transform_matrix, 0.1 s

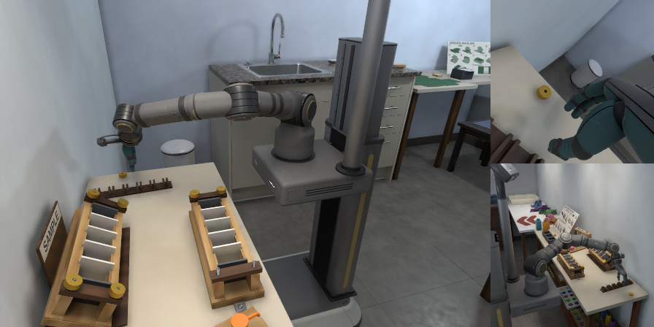R 583 -91 74, -1 0 -100, 2 -100 0, 40, tips 13 13 105, 20 65 106, 5 65 105. Base. Camera 505 902 540, -26 -86 -44, -96 29 1
matrix: 1.000 0.024 -0.006 0.583 0.024 -1.000 0.003 -0.091 -0.006 -0.003 -1.000 0.074; gripper: 0.040; thumb: 0.013 0.013 0.105; index: 0.020 0.065 0.106; middle: 0.005 0.065 0.105
base: 0.000 0.000 0.000

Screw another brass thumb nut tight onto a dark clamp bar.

matrix: 0.979 0.206 0.002 0.617 0.206 -0.979 0.003 -0.142 0.002 -0.002 -1.000 0.052; middle: 0.005 0.066 0.105
